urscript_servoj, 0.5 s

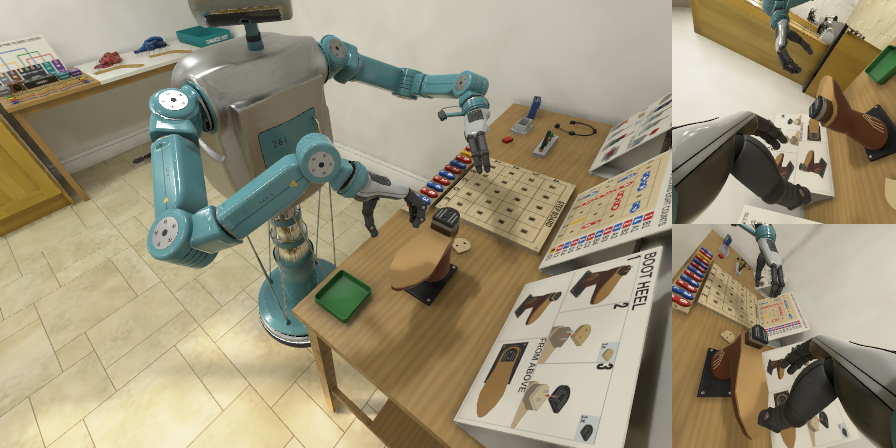R joints 67 34 -51 108 60 -71 5, 525 -80 288, 22 5 -97, 58 80 17, 68, tips 15 5 124, 21 88 126, 4 88 125. L joints 44 56 -30 101 91 -48 -50, 557 256 269, 50 -18 -85, -36 85 -40, 71, tips 15 -4 124, 21 -90 125, 4 -90 125. Torso joints 368. Base. Camera 760 -468 730, -52 50 -70, 73 68 -6
servoj([1.1778, 0.5972, -0.8984, 1.8845, 1.0471, -1.2416, 0.0802]) # right
rq_move(74) # right
set_thumb([0.015, 0.005, 0.124]) # right
set_index([0.021, 0.088, 0.126]) # right
set_middle([0.004, 0.088, 0.125]) # right
servoj([0.7639, 0.9806, -0.5152, 1.7567, 1.5936, -0.8411, -0.8691]) # left
rq_move(65) # left
set_thumb([0.015, -0.004, 0.124]) # left
set_index([0.021, -0.090, 0.125]) # left
set_middle([0.004, -0.090, 0.125]) # left
set_torso([0.368])
set_base([0.000, 0.000, 0.0000])

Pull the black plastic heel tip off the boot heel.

servoj([1.2928, 0.1236, -1.0720, 1.5199, 0.6180, -1.5044, 0.8026]) # right
rq_move(73) # right
servoj([0.7631, 0.9814, -0.5136, 1.7574, 1.5959, -0.8409, -0.8704]) # left
rq_move(64) # left
set_base([0.000, 0.000, 0.0001])
